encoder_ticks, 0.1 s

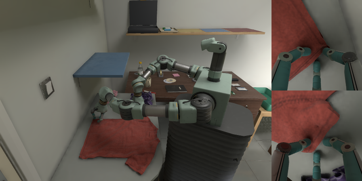R joints 102 4 -119 85 -95 75 -96, 502 19 796, 0 0 -100, 86 -51 -1, 33, tips 0 -24 146, 21 12 147, -21 12 147. L joints 82 21 -85 52 -142 90 34, 721 242 799, 32 16 -93, 83 42 36, 32, tips 0 24 147, 21 -11 146, -21 -12 147. Torso joints 265. Base. Camera 2 904 1543, 44 -76 -48, -87 -50 -2
3206,2096,692,3016,966,2898,952,33,0,-24,146,21,12,147,-21,12,147,2979,2289,1077,2641,432,3074,2435,32,0,24,147,21,-11,146,-21,-12,147,265,0,0,2048

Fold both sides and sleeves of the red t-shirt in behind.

3204,2094,691,3015,964,2897,953,33,0,-25,147,22,13,147,-21,13,147,2977,2286,1079,2634,433,3070,2433,33,0,24,147,21,-13,147,-21,-13,146,265,0,0,2048
